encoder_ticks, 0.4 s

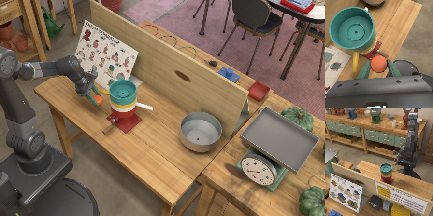R joints -9 9 117 -35 50 -85, 412 -94 232, 20 -41 -89, -90 -44 0, 48. Torso joints 423. Base. Camera -333 -876 1423, 56 31 -76, 55 -84 6
1940,2155,3382,1655,2621,1084,48,423,0,0,2048

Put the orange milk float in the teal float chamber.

2016,2159,3232,1717,2677,856,38,423,0,0,2048
